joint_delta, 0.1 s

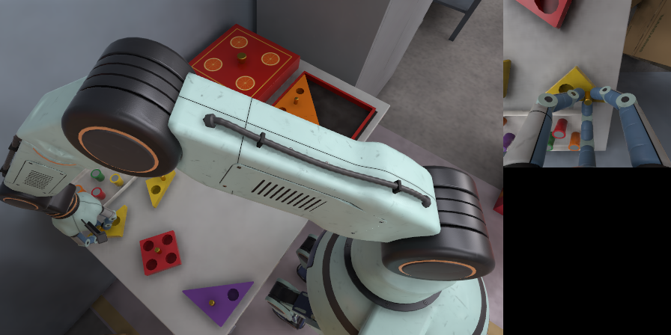R joints -28 53 77 -5 44 -28, 511 291 813, 0 0 -100, 51 86 0, 11, tips 0 -13 146, 13 7 146, -11 7 146. Torso joints 286. Base. Camera 84 231 1514, 30 -37 -88, -79 -61 -1

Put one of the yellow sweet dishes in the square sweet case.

R500504499500497499489t500504498i494496497m506497497 B500500500
